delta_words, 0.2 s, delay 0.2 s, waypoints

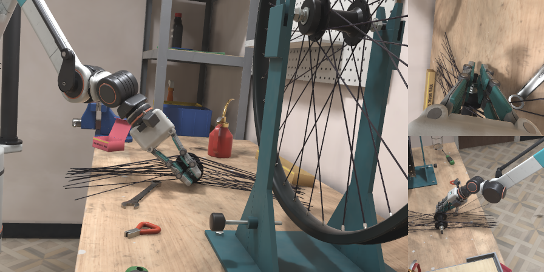R -10 236 956, 72 69 -12, -70 71 -9, 14. Camera 275, 1 15 99, 100 -10 0

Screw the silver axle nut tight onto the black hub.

R right 4 up 2 away 1 tipnear 3 tipleft 25 close 14
